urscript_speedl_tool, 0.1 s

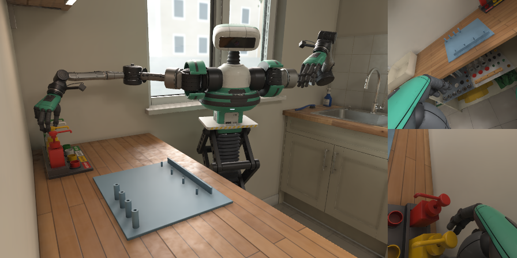R -577 272 1022, -12 99 -1, -5 -1 -100, 42, tips 14 18 125, 24 76 125, 6 75 125, -10 39 63, -22 40 57. L 491 101 1144, 0 100 0, 76 0 65, 96, tips 15 12 123, 21 -106 124, 4 -106 125, -13 -107 122, -28 -104 102. Base. Camera 438, 0 26 97, 100 0 0

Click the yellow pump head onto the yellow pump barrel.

speedl(in_tool([-0.015, 0.022, -0.187, 0.00, 0.03, 0.30]), a=5) # right
rq_move(143) # right
set_thumb([0.000, 0.000, 0.000]) # right
set_index([0.000, 0.000, 0.000]) # right
set_middle([0.000, 0.000, 0.000]) # right
set_ring([0.000, 0.000, 0.000]) # right
set_little([0.000, 0.000, 0.000]) # right
speedl(in_tool([0.000, 0.000, 0.000, 0.00, 0.00, 0.00]), a=5) # left
rq_move(0) # left
set_thumb([0.000, 0.000, 0.000]) # left
set_index([0.000, 0.000, 0.000]) # left
set_middle([0.000, 0.000, 0.000]) # left
set_ring([0.000, 0.000, 0.000]) # left
set_little([0.000, 0.000, 0.000]) # left
set_base([0.000, 0.000, 0.00])
